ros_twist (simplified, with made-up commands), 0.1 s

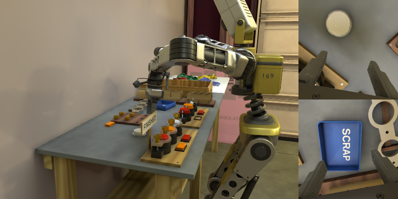R 497 -208 127, 0 0 -100, 100 -2 0, 79. L 415 229 85, 10 6 -99, 49 -87 0, 72. Base. Camera 65 1339 417, 30 -93 -22, -95 -31 0

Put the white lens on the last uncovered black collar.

right_twist: {linear: {x: 0.000, y: 0.000, z: 0.000}, angular: {x: 0.00, y: 0.00, z: 0.00}}
right_gripper: {position: 0.079}
left_twist: {linear: {x: 0.091, y: 0.150, z: -0.030}, angular: {x: -0.13, y: 0.29, z: -0.03}}
left_gripper: {position: 0.072}
cmd_vel: {linear: {x: 0.000, y: 0.000}, angular: {z: 0.00}}
